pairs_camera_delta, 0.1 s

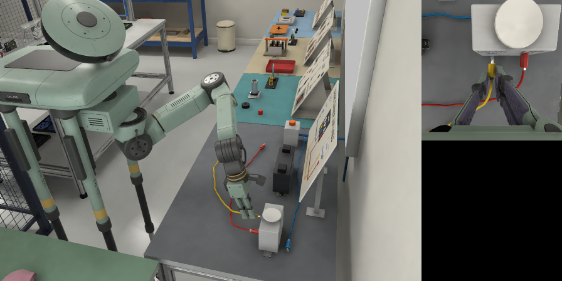R 125 232 1180, 30 83 46, -30 54 -78, 13. Base. Camera 918, -7 -83 -55

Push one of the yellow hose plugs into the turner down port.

position x=+7 y=+1 z=-2 rotation rx=-0.1 ry=+0.1 rz=-0.1 grip=-13 | base forward=+0 left=+0 turn_left=+0.0
